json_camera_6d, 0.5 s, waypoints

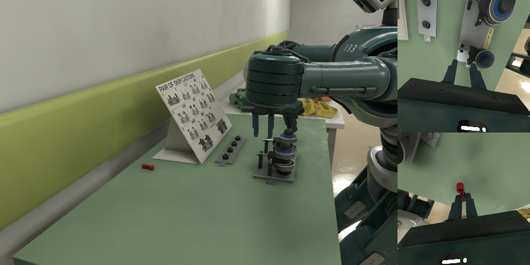R 354 -17 1112, 36 78 51, -56 -26 79, 11. L 190 1 867, 10 88 46, 92 9 -37, 30. Base. Camera 1290, -4 -94 -34
{"right": {"position": [0.354, -0.017, 1.112], "rotation": [-0.745, 0.572, -0.343, -0.559, -0.257, 0.788], "gripper": 0.011}, "left": {"position": [0.190, 0.001, 0.867], "rotation": [0.370, -0.463, 0.806, 0.924, 0.094, -0.370], "gripper": 0.030}, "base": [0.000, 0.000, 0.000]}

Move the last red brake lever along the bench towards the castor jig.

{"right": {"position": [0.311, -0.035, 1.065], "rotation": [-0.901, 0.402, 0.163, 0.019, -0.338, 0.941], "gripper": 0.000}, "left": {"position": [0.006, 0.016, 0.891], "rotation": [-0.132, -0.665, 0.735, 0.991, -0.076, 0.109], "gripper": 0.030}, "base": [0.000, 0.000, 0.000]}
